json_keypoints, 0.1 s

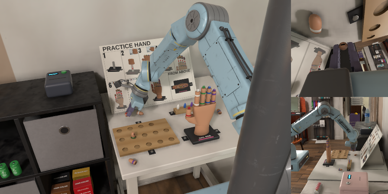R 615 203 41, 3 49 -87, -98 18 6, 17. Base. Camera -216 359 608, 83 -23 -51, -28 -96 -3
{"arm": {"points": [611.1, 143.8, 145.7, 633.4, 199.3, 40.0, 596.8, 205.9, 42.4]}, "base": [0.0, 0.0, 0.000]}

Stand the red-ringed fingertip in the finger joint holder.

{"arm": {"points": [602.9, 159.8, 159.7, 611.8, 181.6, 41.2, 584.9, 188.2, 43.7]}, "base": [0.0, -0.1, 0.000]}
